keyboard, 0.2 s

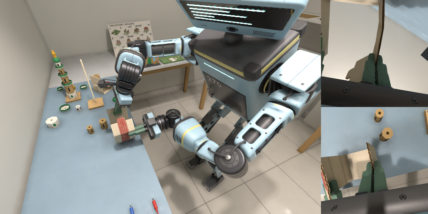R -197 467 529, -39 92 5, -39 -22 89, 2. L -131 527 444, -91 1 -41, 40 28 -88, 2. Base. Camera 626, 0 65 76, 100 0 0

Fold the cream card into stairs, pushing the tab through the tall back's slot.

R> d4 f5 s10 i2 x2 L> d1 s3 k4 l2 x2
